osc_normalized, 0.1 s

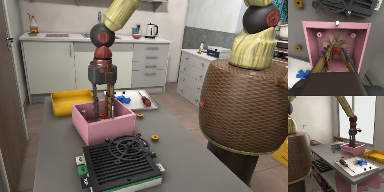R 628 147 78, 0 0 -100, 80 60 0, 34. Camera 510 848 434, -4 -93 -37, -100 2 7

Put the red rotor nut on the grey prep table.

[0.000, 0.000, 0.000, 0.000, 0.002, -0.336, 0.49]
